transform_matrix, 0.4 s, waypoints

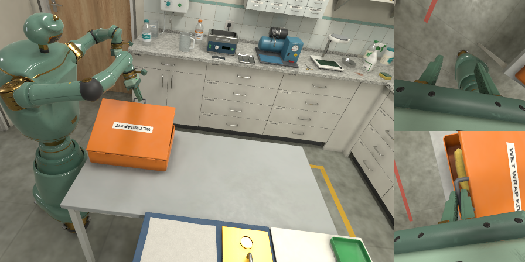R 525 33 236, 38 -12 -92, -1 -99 13, 8. L 316 389 241, 8 3 -100, 34 -94 0, 61. Base. Camera 819 -1093 941, 2 79 -62, 99 6 11
right matrix: 0.926 -0.007 0.379 0.525 0.042 -0.992 -0.121 0.033 0.376 0.128 -0.918 0.236; gripper: 0.008
left matrix: 0.937 0.341 0.079 0.316 0.339 -0.940 0.032 0.389 0.085 -0.003 -0.996 0.241; gripper: 0.061
base: 0.000 0.000 0.000

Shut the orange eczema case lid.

right matrix: 0.926 -0.017 0.377 0.525 0.043 -0.988 -0.150 0.048 0.375 0.155 -0.914 0.201; gripper: 0.006
left matrix: 0.937 0.341 0.079 0.316 0.339 -0.940 0.031 0.389 0.085 -0.002 -0.996 0.241
